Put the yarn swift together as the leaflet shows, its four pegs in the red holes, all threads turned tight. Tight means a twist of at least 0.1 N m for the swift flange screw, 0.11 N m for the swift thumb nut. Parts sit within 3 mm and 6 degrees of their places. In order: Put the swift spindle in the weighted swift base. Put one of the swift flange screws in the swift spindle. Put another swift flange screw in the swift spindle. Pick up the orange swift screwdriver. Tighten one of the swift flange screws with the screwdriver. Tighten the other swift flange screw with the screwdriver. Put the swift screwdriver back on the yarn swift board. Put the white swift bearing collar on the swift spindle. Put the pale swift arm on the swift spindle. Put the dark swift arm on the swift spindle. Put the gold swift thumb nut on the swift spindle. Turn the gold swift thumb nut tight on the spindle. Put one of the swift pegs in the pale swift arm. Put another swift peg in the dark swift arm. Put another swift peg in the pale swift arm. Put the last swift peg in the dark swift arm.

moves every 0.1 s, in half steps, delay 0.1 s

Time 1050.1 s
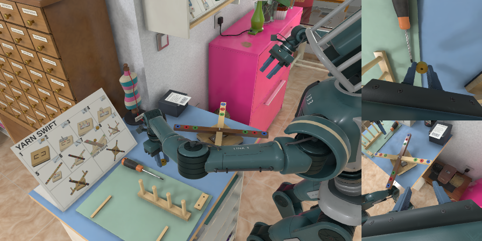C539 R581667531438577484475500597055e689642538 L473708443507599491574501567027e498638380

L586488566502508499500
L587486568
L587484568500504500500
L586484566499504498500
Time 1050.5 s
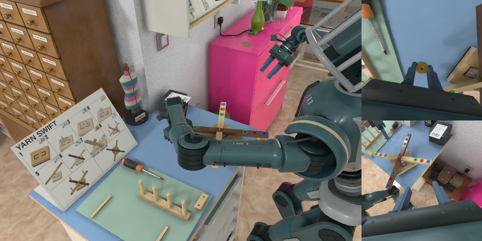C539 R581667531438577484475500597055e689642538 L491705456506599491577501564027e498637388

L584486568e507484560
L584486568502504499500e509486563
L586484566502508499500
L584484565500512500500
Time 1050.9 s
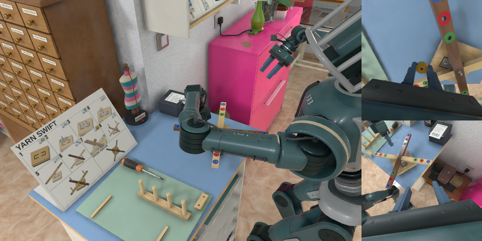C539 R581667531438577484475500597055e689643538 L510702470507599491579500561027e500634401

L584484565500514500500
L578488560500518500500
L566494549502520499500
L542504530502514499500
